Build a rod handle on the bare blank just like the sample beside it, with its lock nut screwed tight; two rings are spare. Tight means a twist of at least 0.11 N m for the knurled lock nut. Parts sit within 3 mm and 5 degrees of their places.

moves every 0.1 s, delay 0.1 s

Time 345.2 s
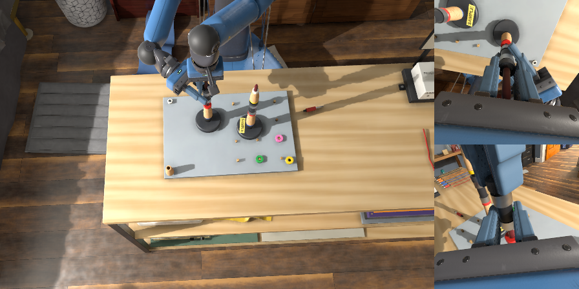C569 R494778394579517441440500420023e465757506 L491766396500600500400500492026e536729459

L500501501500500500514
L500501501500500500508
hold
L500501501501499500500
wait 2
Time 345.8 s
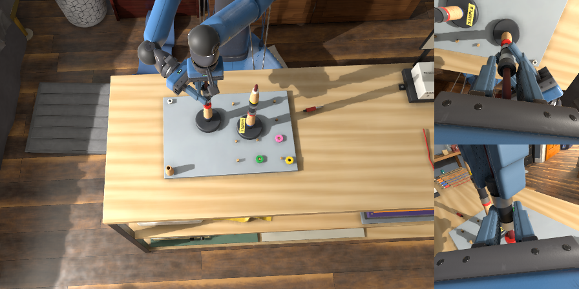C569 R494778394579517441440500420023e465757506 L491766396500600500400500492034e536729459

L500499500500496500500
L500499500500475500500
L500499500500453500500
L500500500500443500500
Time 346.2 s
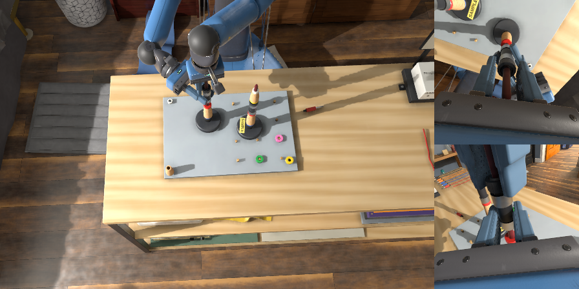C569 R494778394579517441440500420023e465757506 L491766396500600500406500466034e536728459

L500500500500441500500
L500500500500441500500
L500499500500442500500
L500499500500442500500
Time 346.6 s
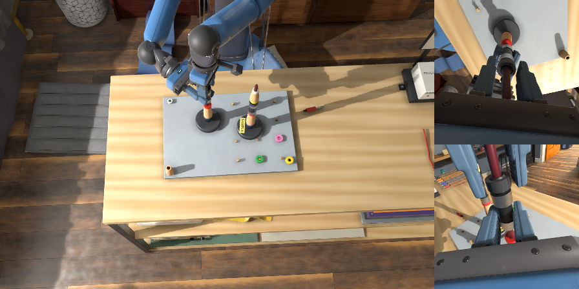C569 R494778394579517441440500420023e465757506 L491766396500600500467500406034e536729459

L500499500500441500500
L500500500500441500500
L500500500500441500500
L500500501500441500500
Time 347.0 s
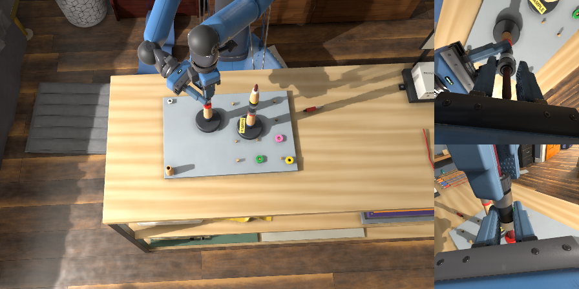C569 R494778394579517441440500420023e465757506 L491766396500600500553500415034e535728459

L500500501500441500500
L500500500500441500500
L500499500500441501500
L500499500500441501500
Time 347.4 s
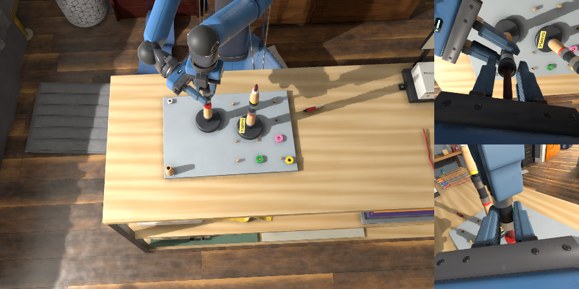C569 R494778394579517441440500420023e465757506 L491766396500600500599500488034e535728459

L501500500500442500500
L501500500500442500500
L500500500500441500500
L500500500500441500500
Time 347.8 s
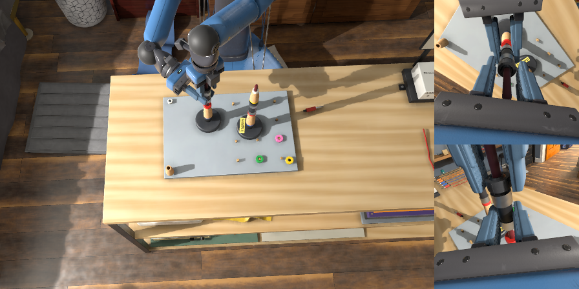C569 R494778394579517441440500420023e465757506 L491766396500600500572500569034e536728459

L500499501500441500500
L500499501500441500500
L500500500500441500500
L500500500500442500500
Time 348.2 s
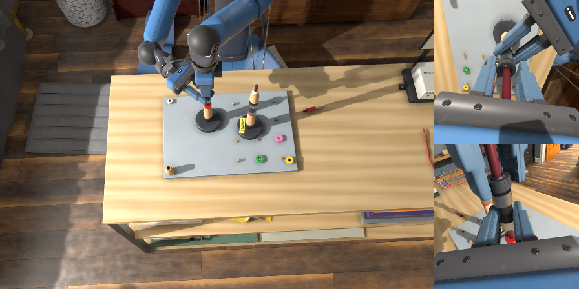C569 R494778394579517441440500420023e465757506 L491766396500600500491500600034e535728459

L500499500499445500467
L500499500499466500500
L500500501500488500500
hold
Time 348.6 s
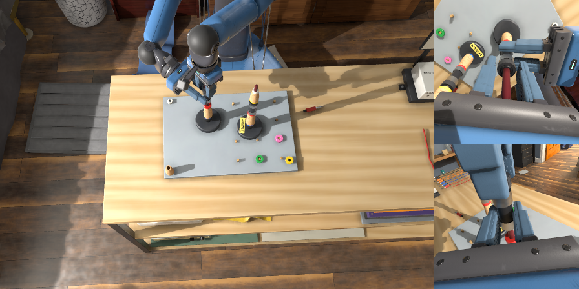C569 R494778394579517441440500420023e465757506 L491766396500600500434500575031e535728459

hold
L500500500
L500500500500504500500
L500500500500525500500
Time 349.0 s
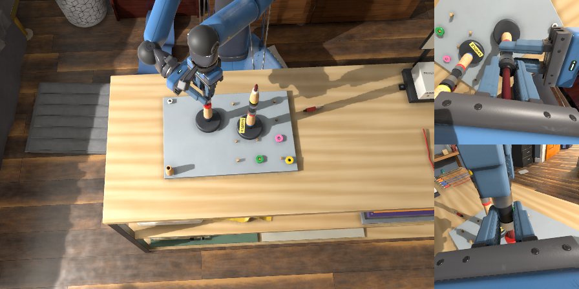C569 R494778394579517441440500420023e465757506 L491766396500600500434500575025e535728459

L500500500500547500500
L500500500500557500500
L500500500500559500500
L500500500500559500500
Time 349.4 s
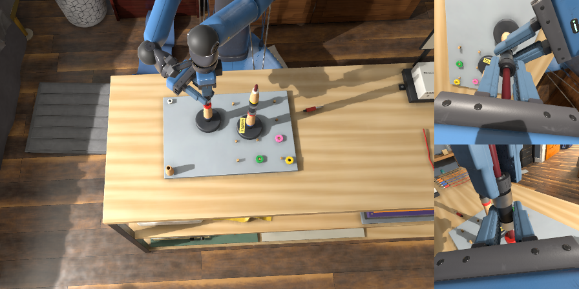C569 R494778394579517441440500420023e465757506 L491766396500600500497500600025e535728459

L500500500500559500500
L500500500500558500500
L500500500500558501500
L500500500500559501500
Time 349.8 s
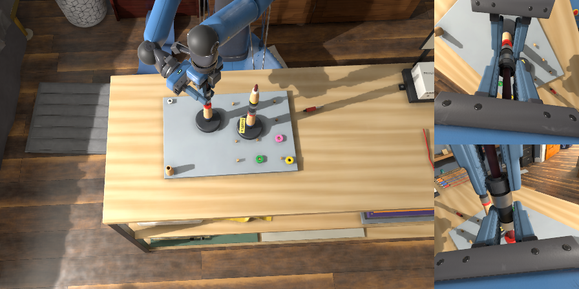C569 R494778394579517441440500420023e465757506 L491766396501600500576499565025e535728459

L500500500500559500500
L500500500500559500500
L500500500500559501500
L500500500500559501500
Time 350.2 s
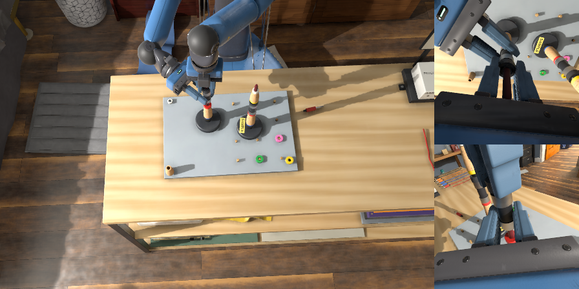C569 R494778394579517441440500420023e465757506 L492766396501600500598499482025e535728459

L499500500500559500500
L499500500500559500500
L499500500500559500500
L499500500500559501500
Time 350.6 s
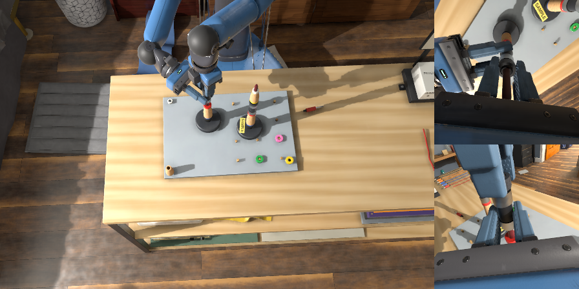C569 R494778394579517441440500420023e465757506 L492766396501600500548500412025e535728459

L499500500500559501500
L499500500500559500500
L499500500500559500500
L499500501500559500500
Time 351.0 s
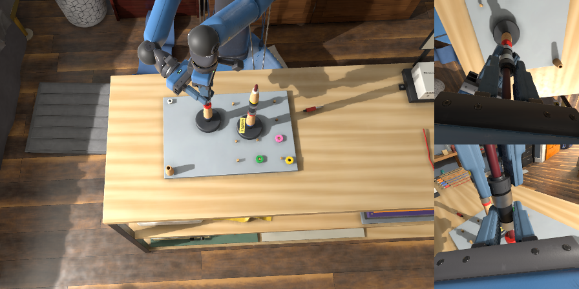C569 R494778394579517441440500420023e465757506 L492766396500600500461500408025e535728459

L499500501500559500500
L499500501500559500500
L500500500500555500500
L500500501500534500500
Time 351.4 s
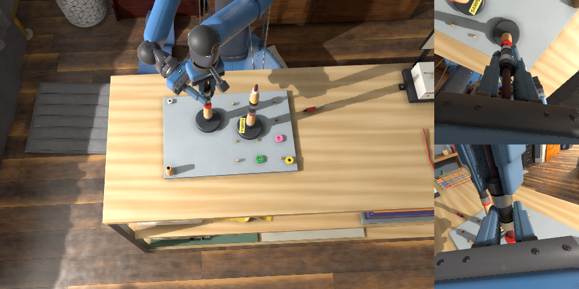C569 R494778394579517441440500420023e465757506 L491766396500600500404500472025e536729459

L500500501500512500500
hold
hold
L500500500501500500515
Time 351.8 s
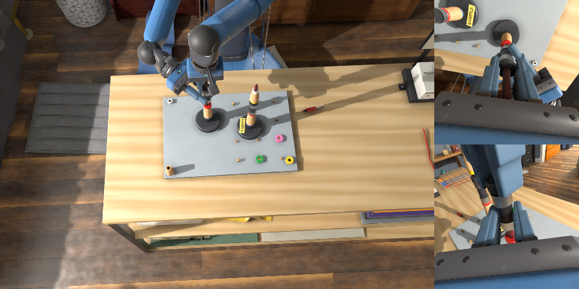C569 R494778394579517441440500420023e465757506 L491766396500600499400500492025e536729459

L500500500501500500508
hold
hold
hold
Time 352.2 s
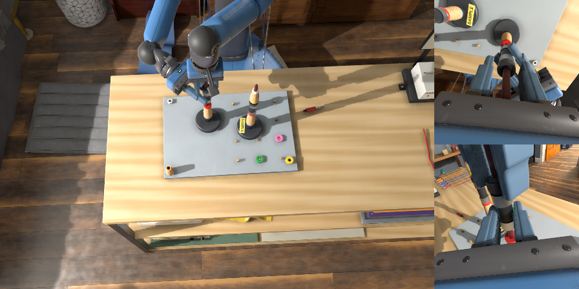C569 R494778394579517441440500420023e465757506 L491766396500600500400500492039e536728459

hold
L500499500500496500500
L500499500499475500500
L500500501499453500500
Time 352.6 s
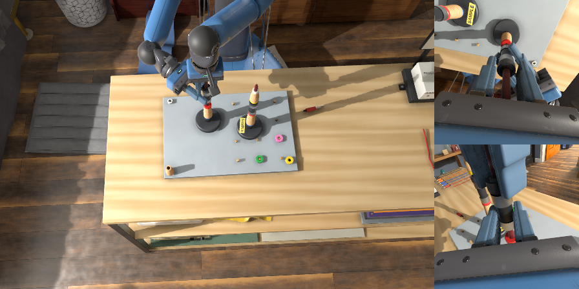C569 R494778394579517441440500420023e465757506 L491766396500600500401500484033e535728459

L500500501500443500500
L500500500500441500500
L500500500500441500500
L500500500500441501500
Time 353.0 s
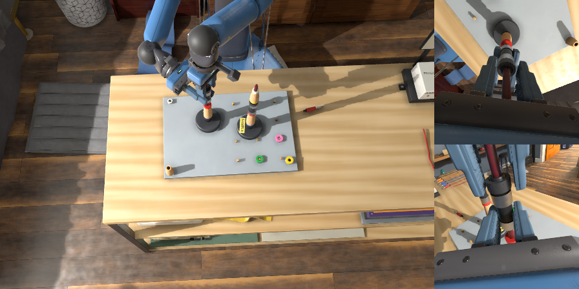C569 R494778394579517441440500420023e465757506 L491766396500600500447500415033e535729459

L500499500500441501500
L500499500500441500500
L500500500500442500500
L500500501500442500500
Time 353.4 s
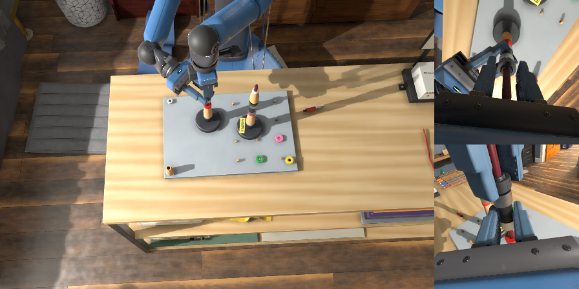C569 R494778394579517441440500420023e465757506 L491766396500600500533500405033e536729459

L500500501500441500500
L500499500500441500500
L500499500500441501500
L501500500500441501500
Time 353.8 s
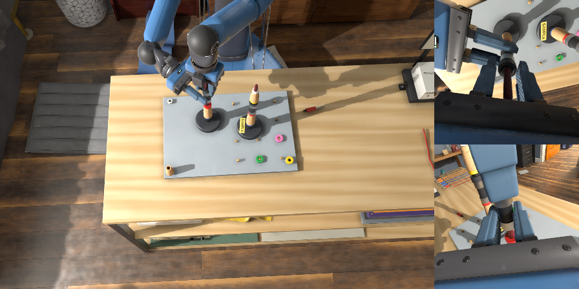C569 R494778394579517441440500420023e465757506 L491766396500600500594500466033e535728459

L501500500500441500500
L500500500500442500500
L499499500500441500500
L500500501500441501500
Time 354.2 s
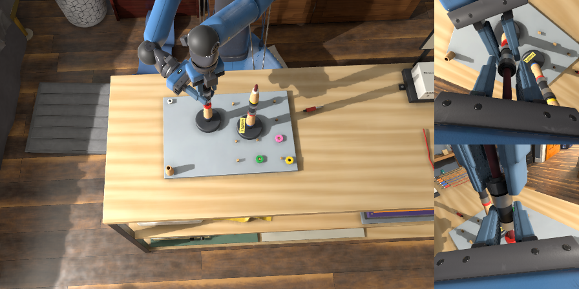C569 R494778394579517441440500420023e465757506 L491766396500600500586500552033e535728459

L500500500500441501500
L501500500500441500500
L500499500500442500500
L500499501500441500500
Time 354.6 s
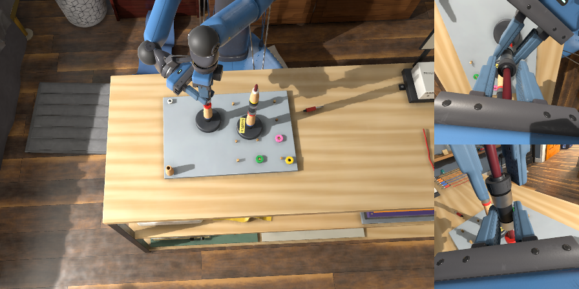C569 R494778394579517441440500420023e465757506 L491766396500600500513500599033e536728459

L500499500500441500500
L500500500500445500467
L500500500500466500500
hold
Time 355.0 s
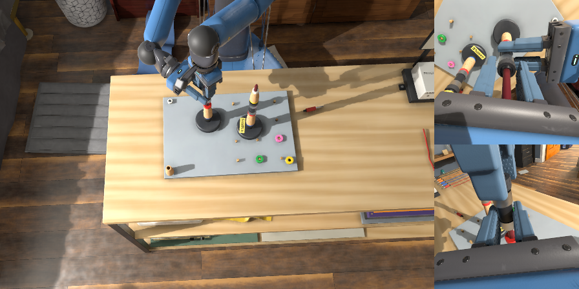C569 R494778394579517441440500420023e465757506 L491766396500600500436500577033e535728459

hold
L500500500500504500500
L500500500500525500500
L500500501500547500500
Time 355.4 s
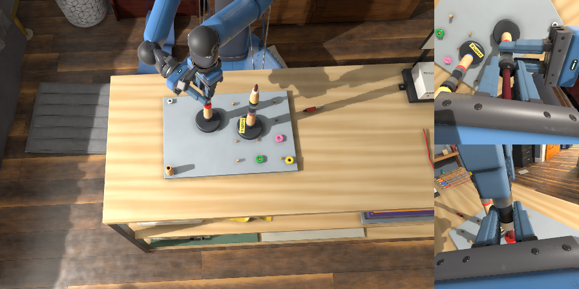C569 R494778394579517441440500420023e465757506 L491766396500600500439500579026e535728459

L500500501500557500500
L500500500500558500500
L500500500500558500500
L500499500500559500500
